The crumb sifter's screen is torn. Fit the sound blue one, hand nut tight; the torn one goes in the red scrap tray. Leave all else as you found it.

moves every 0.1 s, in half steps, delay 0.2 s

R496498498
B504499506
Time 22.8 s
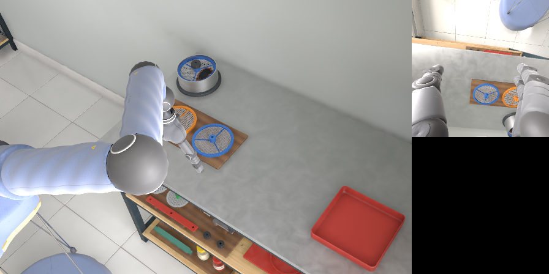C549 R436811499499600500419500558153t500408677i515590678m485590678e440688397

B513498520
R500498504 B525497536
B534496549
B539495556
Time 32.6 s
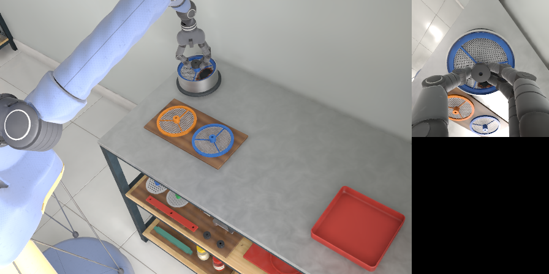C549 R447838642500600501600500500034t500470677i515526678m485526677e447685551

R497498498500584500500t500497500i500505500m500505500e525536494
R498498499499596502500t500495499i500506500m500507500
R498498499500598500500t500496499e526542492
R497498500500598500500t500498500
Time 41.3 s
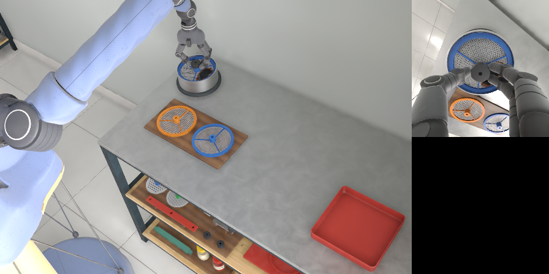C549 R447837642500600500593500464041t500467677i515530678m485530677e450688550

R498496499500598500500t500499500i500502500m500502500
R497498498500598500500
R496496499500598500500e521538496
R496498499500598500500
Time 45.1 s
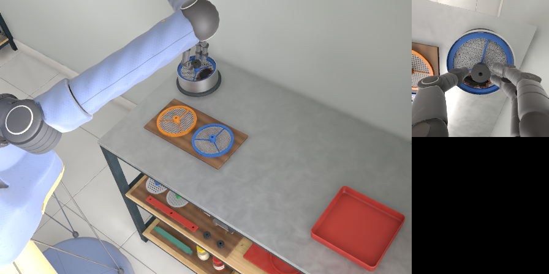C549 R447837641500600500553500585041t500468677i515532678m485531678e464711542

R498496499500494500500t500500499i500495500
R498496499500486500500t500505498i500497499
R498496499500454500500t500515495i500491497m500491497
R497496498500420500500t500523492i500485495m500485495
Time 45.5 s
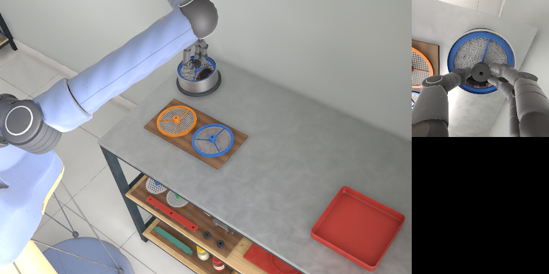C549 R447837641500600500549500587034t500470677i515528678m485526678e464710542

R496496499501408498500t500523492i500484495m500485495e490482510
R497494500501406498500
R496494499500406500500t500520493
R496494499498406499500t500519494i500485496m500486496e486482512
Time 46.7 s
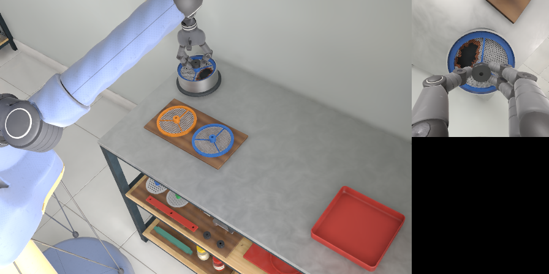C549 R447837642500600500401500489031t500472677i515526677m485525677e453692548

R496496492500402500500
R498496493500404500500t500516495i500491497m500491497
R499496492498404499500t500515495e476480519
R499496492498406499500e488492513
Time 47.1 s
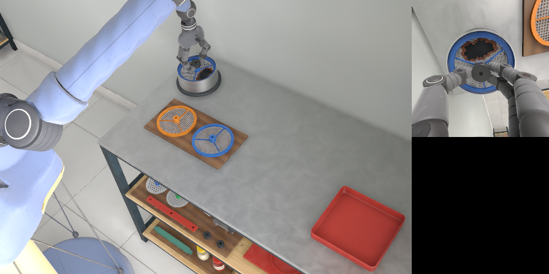C549 R447837642500600501436500423031t500472677i515526677m485525677e447685551

R499496492498408499500i500492498e498502506
R499496492500406500500e502508504
R500496493500406500500e502508504
R500496493498406499500e501508506
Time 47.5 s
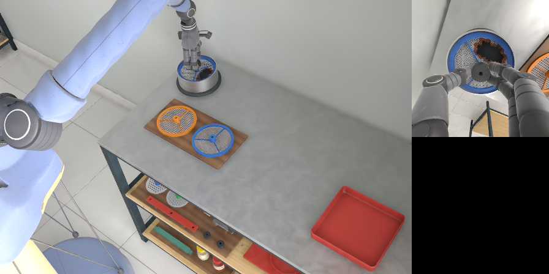C549 R447837642500600500504501400031t500471677i515526677m485524677e446683552

R500496493500406497500e501508506
R501496496500408497500e502508504
R502496494498406499500e501508506
R502496494498406499500e501508506
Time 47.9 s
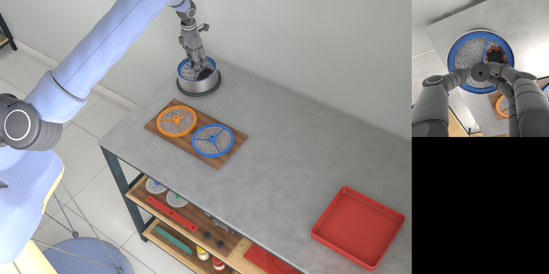C549 R447837642500600501570500429031t500471677i515526678m485524677e445683552

R501496496498408499500e502508504
R501496496500410500500e502506504
R501496496500438500500e501506506
hold
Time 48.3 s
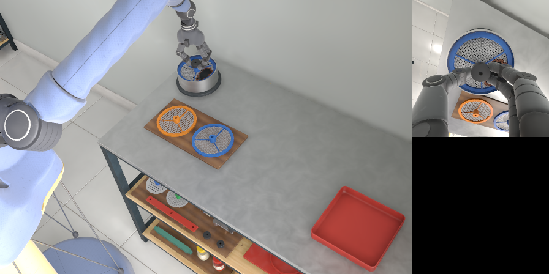C549 R447837641499600500600501493031t500471677i515526678m485524677e445682552

hold
hold
R498496499500500500500
hold
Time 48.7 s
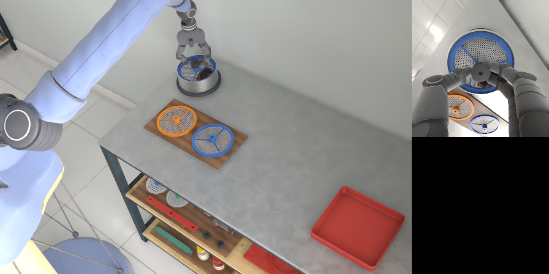C549 R447837641499600500600501503031t500471677i515526678m485524677e445682552

hold
hold
R498496499500500500500
hold
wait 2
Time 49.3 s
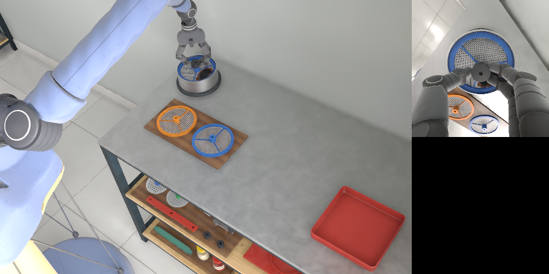C549 R447837642499600500600501504031t500472677i515526678m485524677e445683552

R500496497500504497500t500513496i500494498m500494498e506512502
R500496497500506497500t500505499i500498500m500498500e511518498
R501496496498510499500t500499500i500501500m500501500e511518498
R500496497500522500500t500498500i500502500m500502500
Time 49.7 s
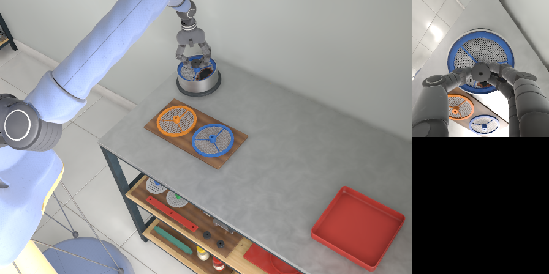C549 R447837641500600500600500503032t500471677i515526678m485525677e446684552

R498496499500554500500t500497500i500503500m500503500
R498498499500584500500t500497500i500504500m500504500
R498498499500596500500t500495499i500506500m500507500e529540492
R498498499500598500500t500496499m500506500
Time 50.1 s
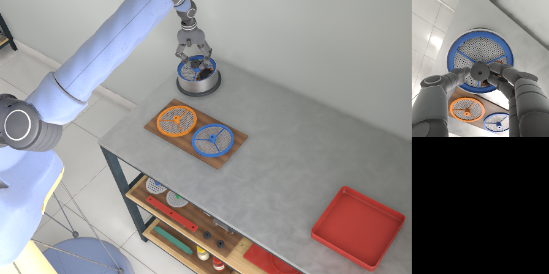C549 R447837641500600500590500456041t500466677i515530678m485529678e450687550

R497496500500600500500t500498499
R496496499500598500500m500502500e523540492
R497496498500598500500t500501500i500501500
R498498499500598500500
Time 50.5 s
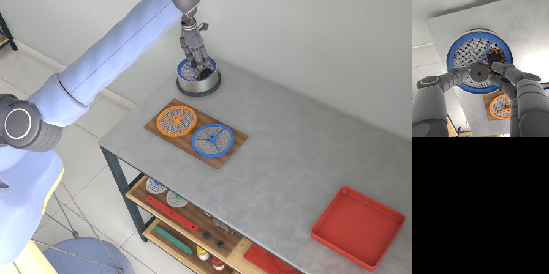C549 R447837641500600500534500406048t500463676i515534678m485534678e456694546

R498498499500598500500e518538496
R496496499500598500500
R496498499500596500500e517536498
R497496500500596500500
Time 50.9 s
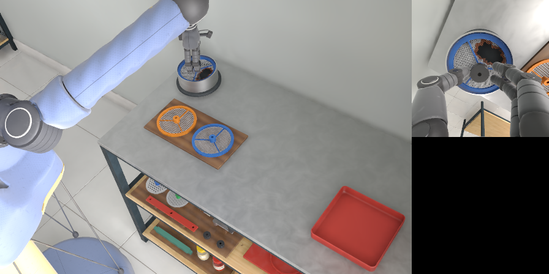C549 R447837641500600500459500409048t500464676i515534678m485534678e460701544

R497498498499596502500
R497498498500594500500e512534497
R497496500500594500500
R497496500500592500500
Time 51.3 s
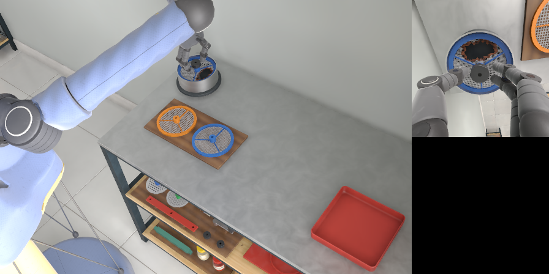C549 R447837641500600500408500460048t500464676i515534678m485534678e463707542

R497496500500592500500e510530500
R497498498500594500500
R500498497500594500500
R498496499500594500500e500508503
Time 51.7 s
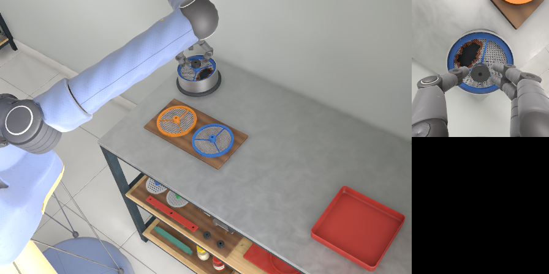C549 R447837641500600500403500523048t500464676i515534678m485534678e465712541

R496496499502594501500e499504504
R496496499502594501500e499502504
R497498498499594502500
R498498499499594502500e499506504
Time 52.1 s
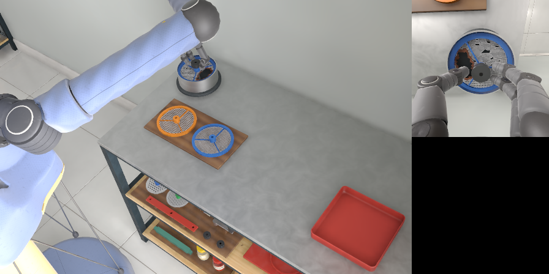C549 R447837641500600500443500582048t500464676i515534678m485534678e465712541

R497496500500594500500
R496494499500594500500e499504504
R497498498500594500500e500500500
R498496499500588500500
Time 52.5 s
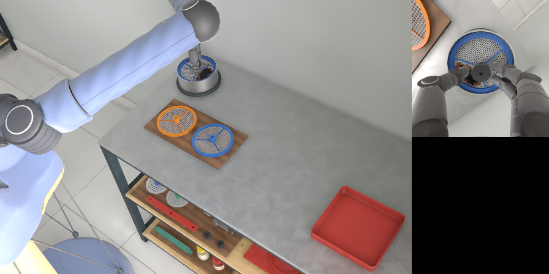C549 R447837641500600500513500599048t500464676i515534678m485534678e465713542

R498496499500556500500
R497498500500520500500e500500500
hold
hold
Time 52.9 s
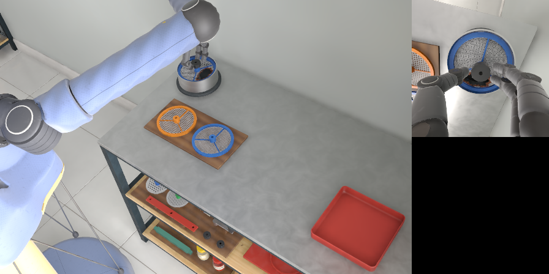C549 R447837641500600500554500584048t500464676i515534678m485534678e465713542

R497496498501498498500t500503500i500497500m500497500
Rt500510500i500490500m500491500e495492506
R498496499500496500500t500506499i500495499m500495499
R497496500500494500500t500501500i500498500m500499500
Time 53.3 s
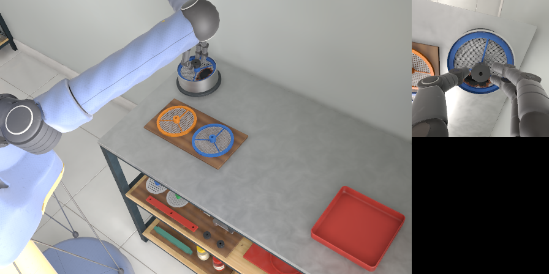C549 R447837641500600500553500585041t500468676i515531678m485531678e464711542

R498496499500494500500t500503500i500498500m500499500
R498496499500486500500t500514496i500489497m500490498
R498496499500454500500t500525491i500481494m500481495
R498496499500422500500t500527489i500479493m500480494
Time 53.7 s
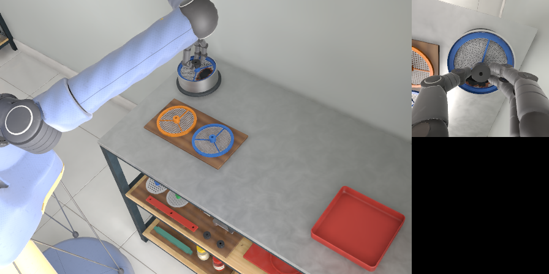C549 R447837641500600500542500591032t500472676i515526677m485526677e464710542

R497496500501408498500t500525490i500481494m500483494
R497494500501404498500t500524491m500483495e490482507
R497494500500406500500t500523492i500483495m500485495
R498494499498406499500t500522492i500484495
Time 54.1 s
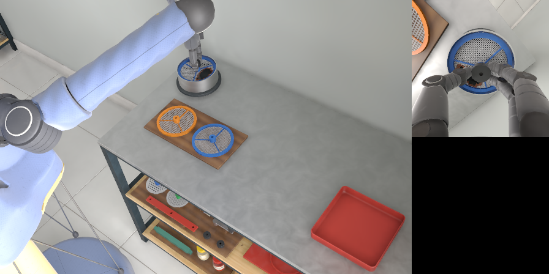C549 R447837641500600500473500596030t500473676i515525677m485525677e462705543

R496494499500404497500t500521493m500486496e485480514
R496494499501404498500t500520493i500485495m500487496
R497494498500402500500t500519493i500486496
R497496498500402500500t500518493i500487496m500488496
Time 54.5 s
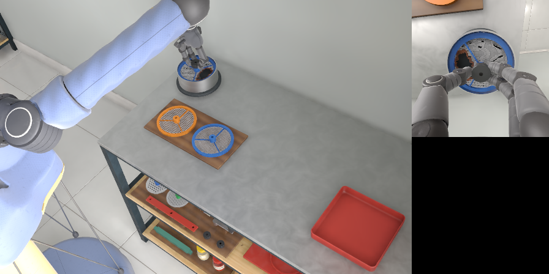C549 R447837642500600500415500553031t500473676i515526677m485525677e458699545

R495496496498400499500t500518494
R495494496500400497500t500517494e480478517
R495494496500402500500
R496496495500402500500m500489497
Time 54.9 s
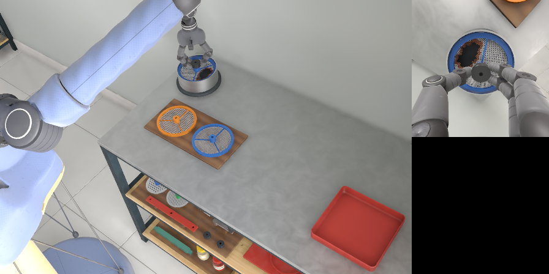C549 R447837642500600500402500478031t500472676i515525677m485525677e453692548

R496496495501402498500
R496494495500402500500
R496496495498402499500e474480521
R496496495500404497500i500489497m500490497e486492515
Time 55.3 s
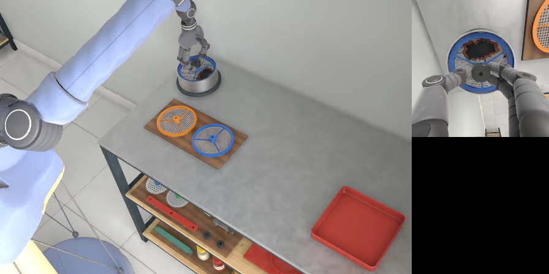C549 R447837642499600500436500423031t500472676i515525677m485525677e447685551

R496494495500408500500e497502508
R499496494500408500500e502506504
R499496494500406500500e502508504
R499496494500408500500e502508504
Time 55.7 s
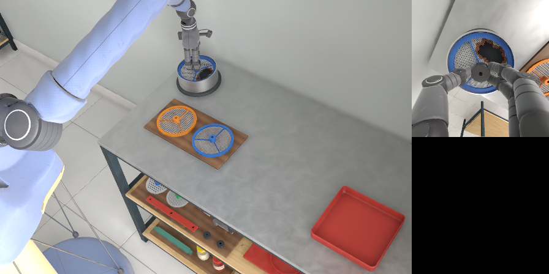C549 R447837642500600500505500400031t500472676i515525678m485525677e445683553

R499496494501406498500e503508502
R499496494501406498500e503508502
R499496494498406499500e504510505
R501496496498406499500e504510505
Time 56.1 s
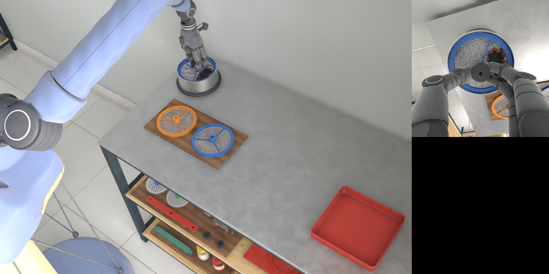C549 R447837642500600500576500435031t500472676i515525678m485525677e445682552

R501496496500406500500e503508502
R501494496500410500500e503508502
R501496496500438500500
hold
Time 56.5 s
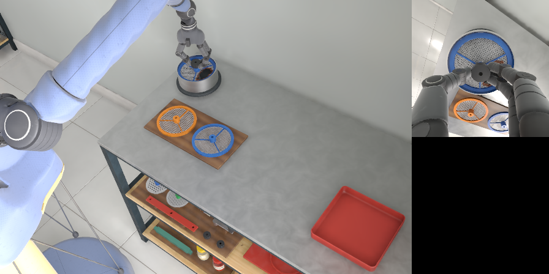C549 R447837642500600500600500493031t500472676i515525678m485525677e445683552

hold
R498496499500500500500
hold
hold
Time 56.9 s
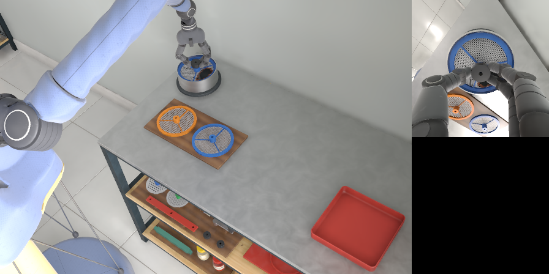C549 R447837642499600500600501504031t500472676i515525678m485525677e445682553

hold
R498496499500500500500
hold
hold
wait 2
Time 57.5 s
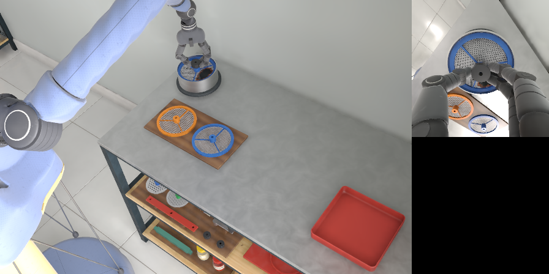C549 R447837642499600500600501505031t500472676i515525678m485525677e445682553

R500496497500504500500t500510497i500494498m500495498
R500496497501506498500t500501500i500499500m500499500
R500496497501510498500t500499500i500501500m500501500e515520496
R500496497500520500500t500498500i500503500m500503500e523530492
R500496497500552500500t500497500i500504500m500504500
R498496499500584500500t500495500i500508500m500507500e527538490
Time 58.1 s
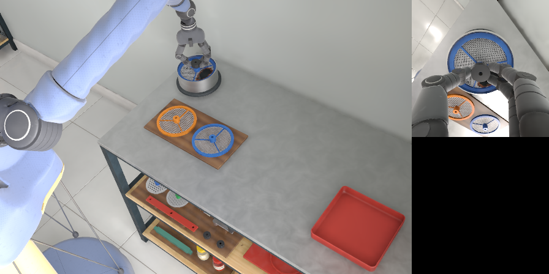C549 R447837641500600500600500499035t500469677i515526678m485526678e447684551

R496498499500598500500t500495499i500506500m500506500
R497498498499600502500i500504500
R497496500500600500500t500499500m500502500e526540492
R497498500500598500500t500501500
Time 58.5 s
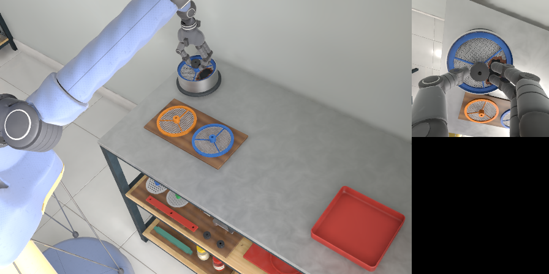C549 R447837641500600500573500432048t500463676i515534678m485533678e453691548

R498498499500598500500
R498496499500598500500t500501500e519538494
R496496499500598500500
R496498499500598500500
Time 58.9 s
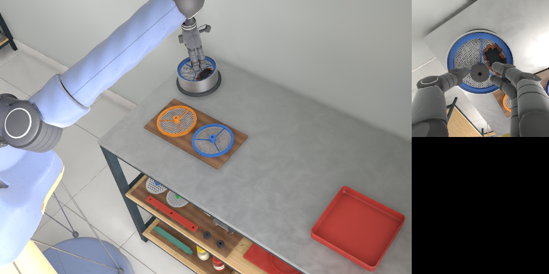C549 R447837641500600500506500400048t500464676i515534678m485534678e458698545

R497498498500596500500e517536498
R498496499500596500500
R498498499500594500500
R496496499500594500500e512534497
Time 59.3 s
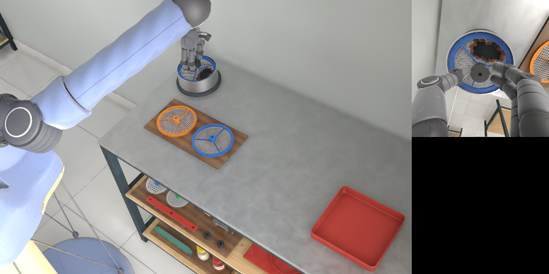C549 R447837641500600500443500418048t500464676i515534678m485534678e461704543

R496496499500594500500
R498498499500594500500
R498496499500594500500e511532498
R496498499502594501500
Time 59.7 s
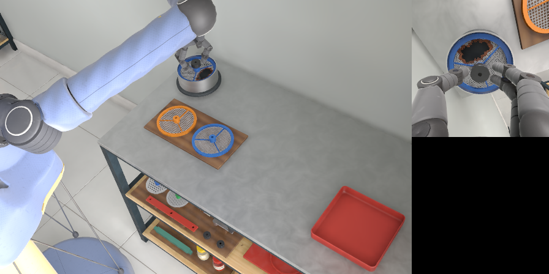C549 R447837641500600500401500486048t500464676i515534678m485534678e464709542

R498498499502592501500e504516501
R498496499499592502500e498502506
R496496499500594500500
R496496499500594500500e499504504
